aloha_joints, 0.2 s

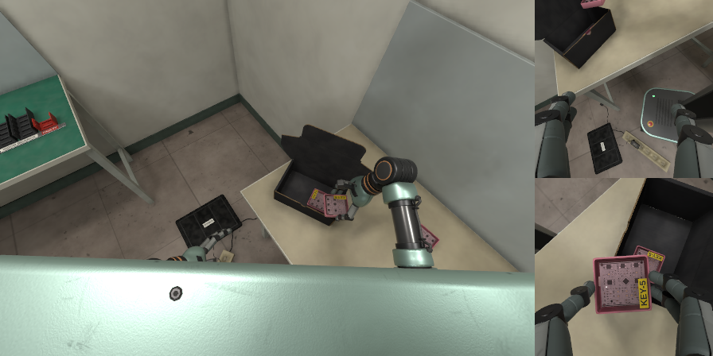R joints -4 13 105 32 -99 9, 396 -222 929, 1 32 -95, 100 -4 0, 72, tips 0 -47 146, 12 42 147, -12 43 147. L joints -50 8 128 45 -60 -5, 216 122 936, 30 -58 -76, -95 -17 -25, 126, tips 0 75 145, 12 -74 147, -12 -74 146. Torso joints 886. Base. Head 2 62. Camera 115 2 1629, 47 1 -88, 3 -100 0
[-0.881, 0.139, 2.239, 0.786, -1.042, -0.088, 1.00, 0.000, 0.075, 0.145, 0.012, -0.074, 0.147, -0.012, -0.074, 0.146, -0.069, 0.222, 1.833, 0.552, -1.722, 0.151, 0.57, 0.000, -0.047, 0.146, 0.012, 0.042, 0.147, -0.012, 0.043, 0.147, 0.886, 0.000, 0.000, 0.000, 0.032, 1.084]

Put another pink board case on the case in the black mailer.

[-0.881, 0.140, 2.239, 0.787, -1.042, -0.088, 1.00, 0.000, 0.075, 0.146, 0.012, -0.074, 0.146, -0.012, -0.074, 0.146, -0.033, 0.141, 1.786, 0.454, -1.648, 0.337, 0.46, 0.000, -0.032, 0.145, 0.012, 0.025, 0.145, -0.012, 0.033, 0.146, 0.886, 0.000, 0.000, 0.000, 0.032, 1.083]
